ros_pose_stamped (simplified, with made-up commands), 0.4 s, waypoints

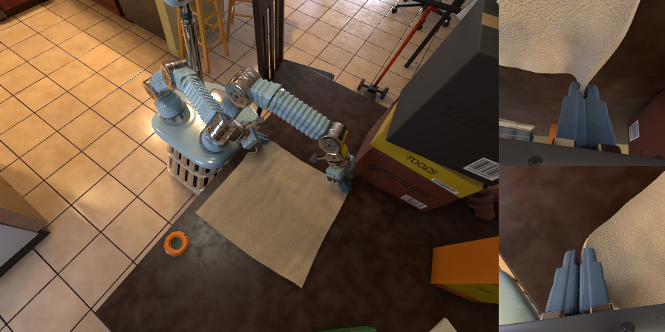R 59 433 52, -62 39 -68, 54 84 -1, 6. L 47 779 57, 6 60 -80, -99 12 1, 3. Camera 514 657 795, -39 -24 -89, -60 80 5
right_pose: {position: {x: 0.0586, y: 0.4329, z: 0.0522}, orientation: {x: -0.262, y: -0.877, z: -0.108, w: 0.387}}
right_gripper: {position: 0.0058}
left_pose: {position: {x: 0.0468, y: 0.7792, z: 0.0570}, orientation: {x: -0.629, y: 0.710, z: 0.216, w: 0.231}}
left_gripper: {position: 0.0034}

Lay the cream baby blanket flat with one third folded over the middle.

right_pose: {position: {x: 0.1239, y: 0.4349, z: 0.0852}, orientation: {x: -0.376, y: -0.824, z: -0.118, w: 0.408}}
right_gripper: {position: 0.0014}
left_pose: {position: {x: 0.1117, y: 0.7825, z: 0.0968}, orientation: {x: -0.559, y: 0.748, z: 0.255, w: 0.249}}
left_gripper: {position: 0.0047}
